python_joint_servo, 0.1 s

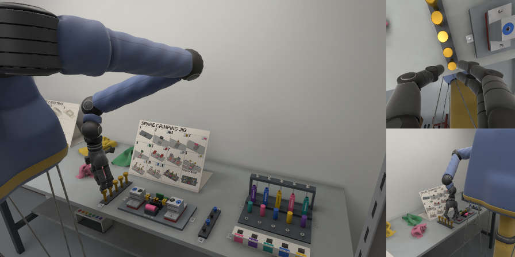R joints 80 14 -121 127 -68 -29 -50, 400 -2 898, 1 1 -100, -35 -94 -1, 28, tips 0 -26 176, 15 25 178, -15 24 178. Torso joints 917. Base. Camera -276 -783 1543, 83 40 -38, 42 -91 -3
arm.servo_j([1.396, 0.249, -2.120, 2.224, -1.180, -0.500, -0.864])
arm.gripper.move(0.028)
arm.move_thumb(0.000, -0.026, 0.176)
arm.move_index(0.015, 0.025, 0.178)
arm.move_middle(-0.015, 0.024, 0.178)
torso.move(0.917)
base.move(0.000, 0.000, 0.000)

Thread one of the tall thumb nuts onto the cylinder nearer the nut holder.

arm.servo_j([1.373, 0.253, -2.128, 2.194, -1.166, -0.501, -0.897])
arm.move_index(0.015, 0.025, 0.177)
